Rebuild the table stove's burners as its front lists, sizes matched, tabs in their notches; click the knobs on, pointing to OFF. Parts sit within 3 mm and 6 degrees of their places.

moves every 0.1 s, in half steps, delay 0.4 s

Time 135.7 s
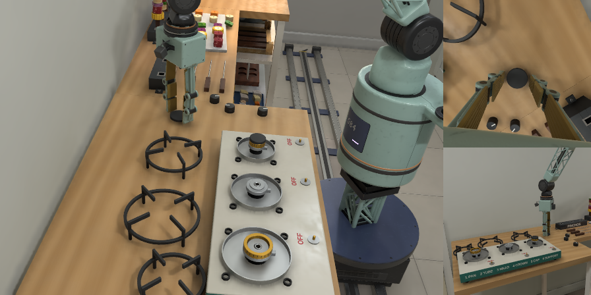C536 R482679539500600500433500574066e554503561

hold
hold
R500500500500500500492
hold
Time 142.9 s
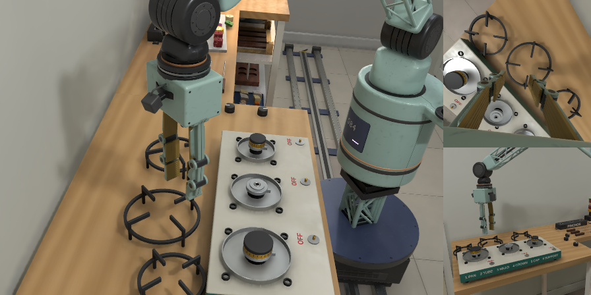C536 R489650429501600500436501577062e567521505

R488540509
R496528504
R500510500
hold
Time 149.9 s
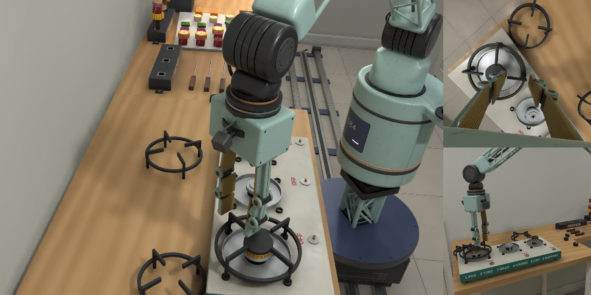C536 R520654409500600500434500575062e583518494

R423482474500502500500
R405494467500504500500
R390510465500504500500
R388524463500504500500
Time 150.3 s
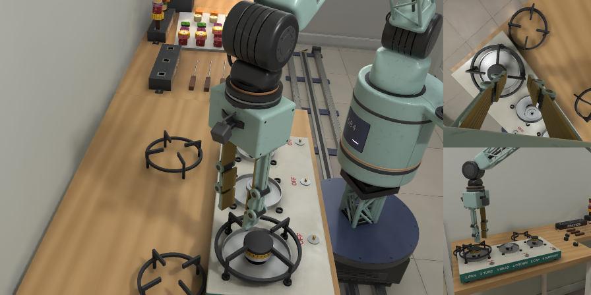C536 R518649409500600500433500575051e583517495

R405544467498504502500
R429562477498504502500
R457566486
R474562493498502504500
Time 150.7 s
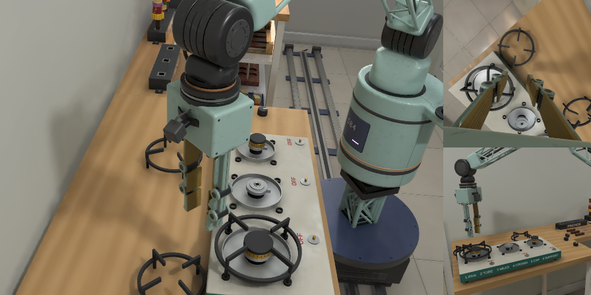C536 R500647403501600501435500576051e572531490

R490544498
R496528498
R500514500
hold
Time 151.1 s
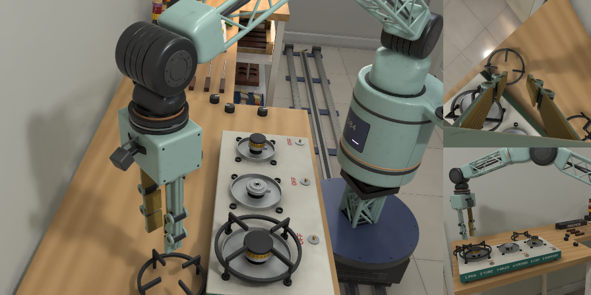C536 R484658397502600501437501577051e560551483

hold
hold
R500512500
R500522500
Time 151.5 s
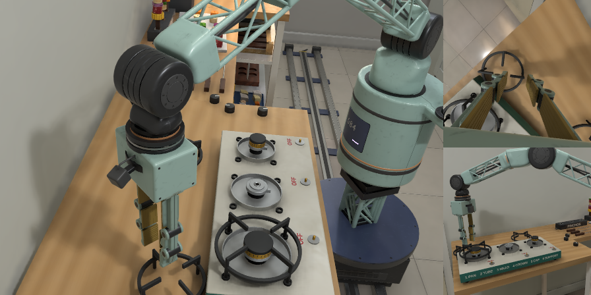C536 R483665397501600500437500578051e559553483

R498524500
R498514500
R500506500
hold
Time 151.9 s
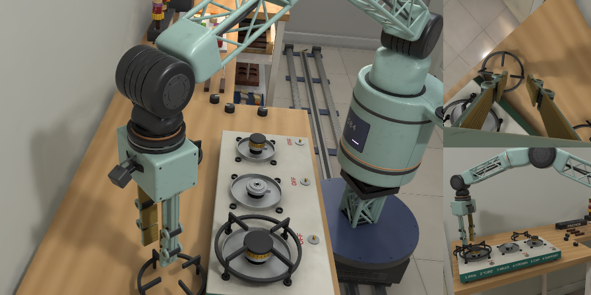C536 R483665397500600500437500578051e559553483

hold
R500498500500500500483
hold
hold
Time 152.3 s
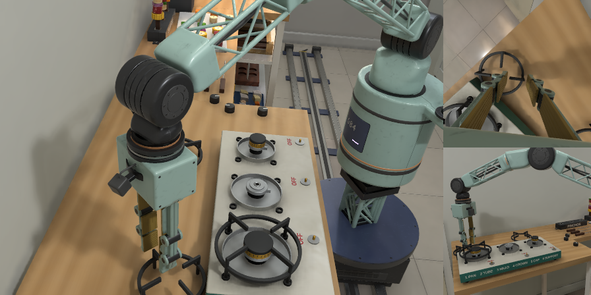C536 R483669397500600500437500578051e559554482

hold
hold
hold
hold
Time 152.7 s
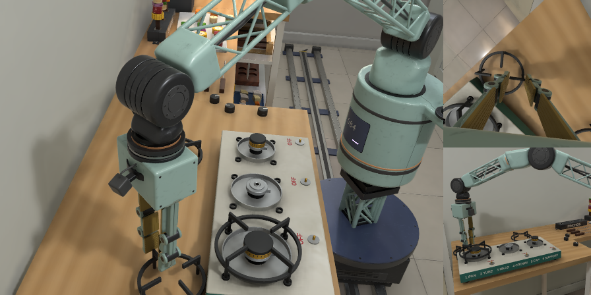C536 R483669397500600500437500578040e559554482

R500500500500500500492
hold
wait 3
R498500500
R496498500
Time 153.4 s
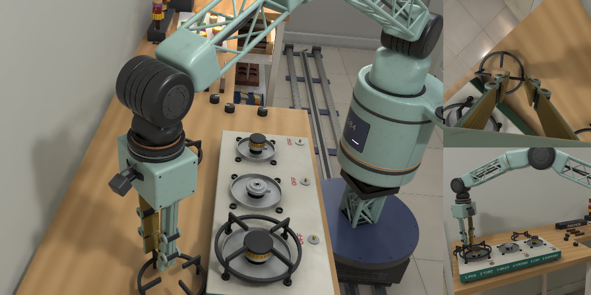C536 R483669397500600500437500578040e559554482

R496486502
R498468500
R500442500
R502424502
R509406516
R516400535
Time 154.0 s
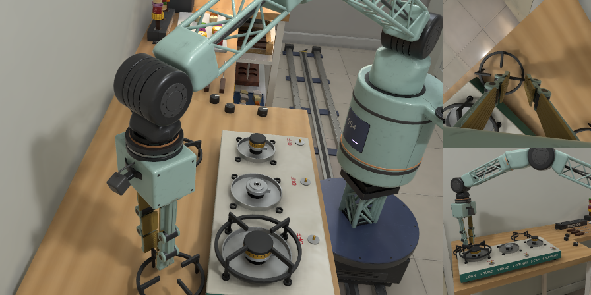C536 R482667397500600500437500578040e558554482

R527412559500498500500
R534432578
R545454596
R551468607502498496500
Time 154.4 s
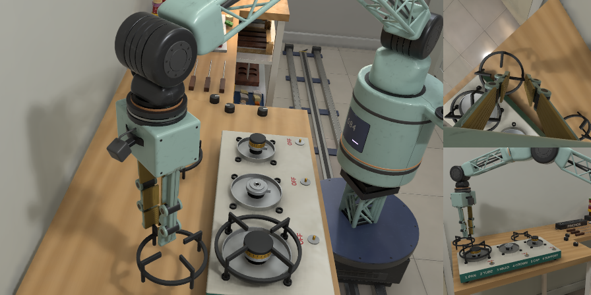C536 R483650399500600500437500578040e561547485

R553484613
R551494615
R553498615504498496500
R553498615
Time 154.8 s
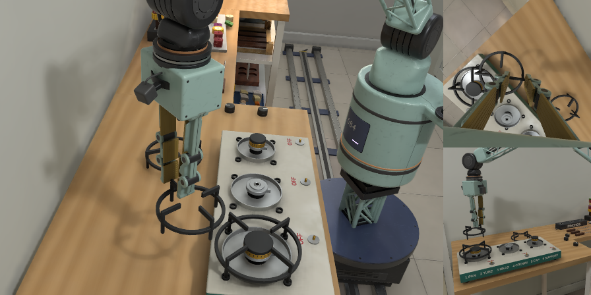C536 R492637417498600498436500577040e569524499

R553498615
R553498615504498496500
R553500615
R553502615504498496500
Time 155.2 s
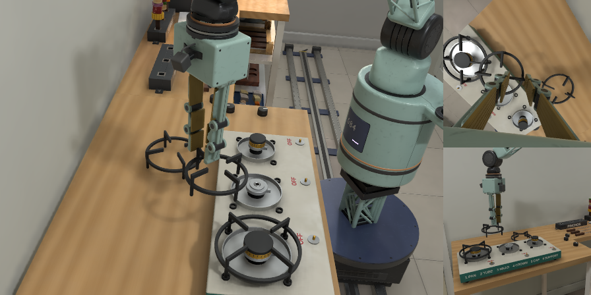C536 R503636441499600498435501576040e579505516

R551508611
R549516608
R544530594504498496500
R534540578
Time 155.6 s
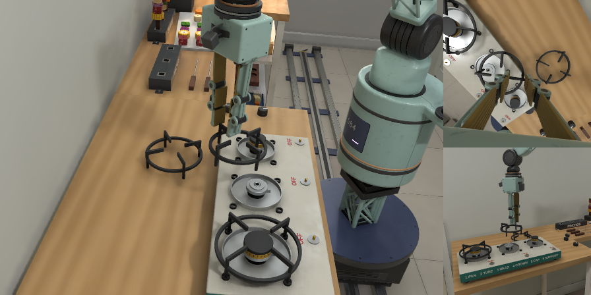C536 R514636465499600498434501575040e589491531

R522550551
R511552527
R504544510
R500528502
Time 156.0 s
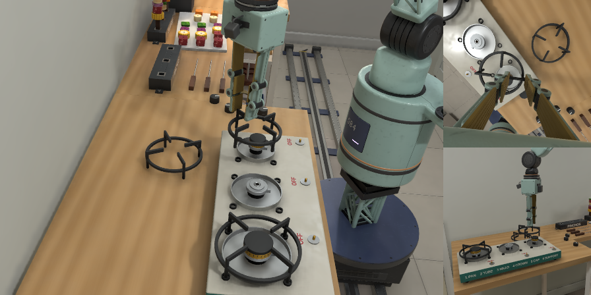C536 R524641487499600498433501575040e597483544

R500514500
hold
hold
hold
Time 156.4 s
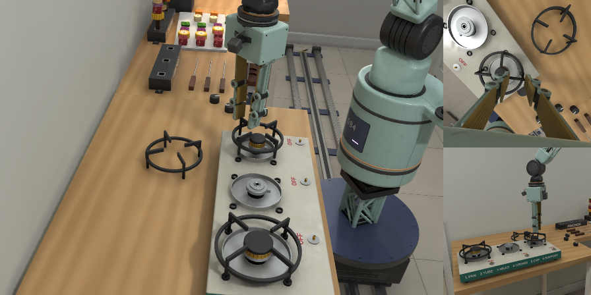C536 R526651492501600500433501575040e594484544

hold
R500500500500498500500
R500502500
R500506500
R500508500
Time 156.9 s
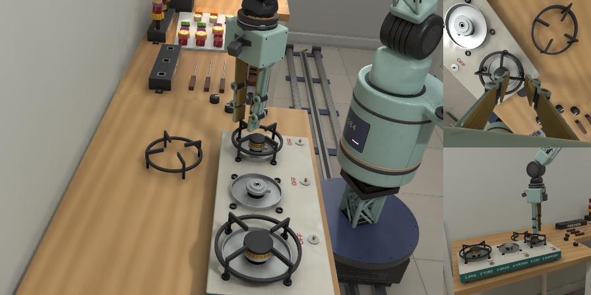C536 R526652492500600500433500575040e593485543

R500508500
R500506500
R500504500
hold
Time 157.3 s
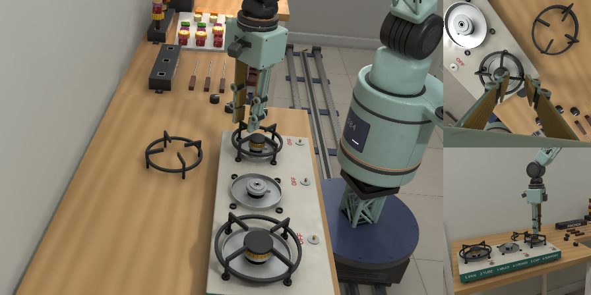C536 R526653492500600500433500574040e593485543

hold
R500500500500500500511
hold
hold
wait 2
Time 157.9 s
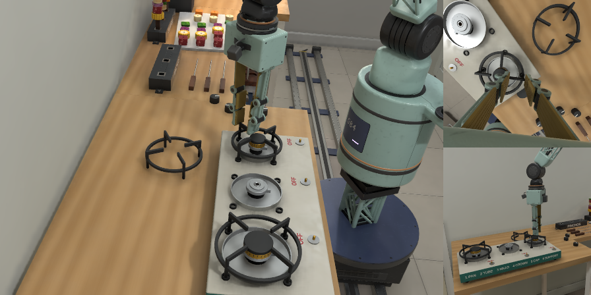C536 R526654492500600500433500574040e592486542

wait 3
R500490500492508506500
R500478498484518509500
R500460496471528517500
R495452484463534522479
